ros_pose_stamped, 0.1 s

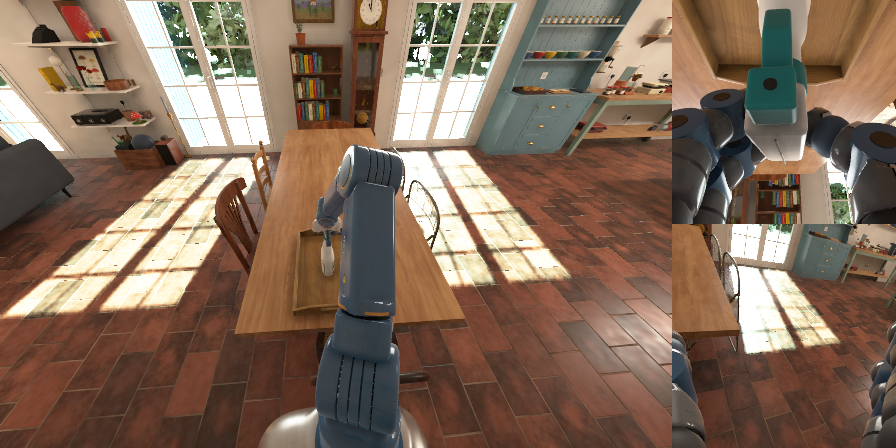R 386 -115 412, 44 90 -7, 89 -42 20, 115, tips 0 -72 116, 15 70 117, -15 70 117. L -1 744 269, -2 50 -86, -100 -7 -2, 18, tips 0 20 115, 16 -20 117, -15 -20 117. Camera -13 83 904, 6 74 -67, 100 -8 0
right_pose: {position: {x: 0.3859, y: -0.1146, z: 0.4124}, orientation: {x: -0.579, y: -0.447, z: -0.612, w: 0.301}}
right_gripper: {position: 0.1146}
right_thumb: {thumb_x: 0.0000, thumb_y: -0.0716, thumb_z: 0.1158}
right_index: {index_x: 0.0153, index_y: 0.0704, index_z: 0.1174}
right_middle: {middle_x: -0.0153, middle_y: 0.0704, middle_z: 0.1174}
left_pose: {position: {x: -0.0012, y: 0.7443, z: 0.2693}, orientation: {x: -0.709, y: 0.656, z: 0.185, w: 0.184}}
left_gripper: {position: 0.0178}
left_thumb: {thumb_x: 0.0000, thumb_y: 0.0199, thumb_z: 0.1149}
left_index: {index_x: 0.0155, index_y: -0.0204, index_z: 0.1173}
left_middle: {middle_x: -0.0149, middle_y: -0.0205, middle_z: 0.1171}

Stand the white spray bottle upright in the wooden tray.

right_pose: {position: {x: 0.3860, y: -0.1148, z: 0.4122}, orientation: {x: -0.579, y: -0.447, z: -0.612, w: 0.301}}
left_pose: {position: {x: -0.0010, y: 0.7431, z: 0.2697}, orientation: {x: -0.708, y: 0.656, z: 0.184, w: 0.184}}
left_gripper: {position: 0.0188}
left_thumb: {thumb_x: 0.0000, thumb_y: 0.0210, thumb_z: 0.1150}
left_index: {index_x: 0.0156, index_y: -0.0215, index_z: 0.1173}
left_middle: {middle_x: -0.0148, middle_y: -0.0215, middle_z: 0.1172}
